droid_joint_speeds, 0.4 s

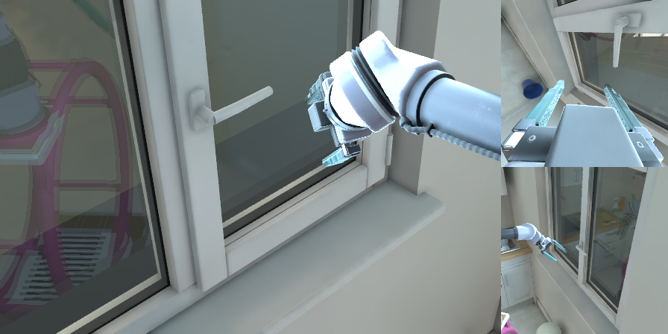R joints 43 -12 -6 109 -38 50 -72, 496 -513 1447, 24 -67 -70, 29 -64 71, 80. Camera 503 311 1999, 9 -80 -60, -100 -8 -5

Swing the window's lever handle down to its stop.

[0.15, 0.05, -0.08, 0.39, -0.01, -1.40, 0.54, 0.00]
